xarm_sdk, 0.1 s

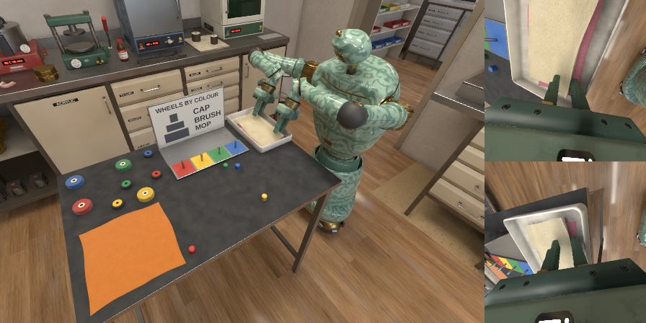R 493 -224 33, 42 1 -91, -91 -1 -42, 22. L 495 -54 34, 43 1 -90, -90 0 -43, 22. Base. Camera 1139 611 691, -41 -60 -68, -84 54 2
right.set_servo_cartesian([493.3, -224.2, 32.9, -155.0, 0.4, -89.2])
right.set_gripper_position(173)
left.set_servo_cartesian([495.0, -54.5, 33.9, -154.7, 0.6, -89.7])
left.set_gripper_position(172)
base.move(0.0, 0.0, 0.0)

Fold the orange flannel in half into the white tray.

right.set_servo_cartesian([490.0, -224.4, 40.1, -155.0, 0.4, -89.2])
left.set_servo_cartesian([491.7, -54.6, 41.0, -154.7, 0.6, -89.7])
base.move(0.1, -0.2, 0.0)
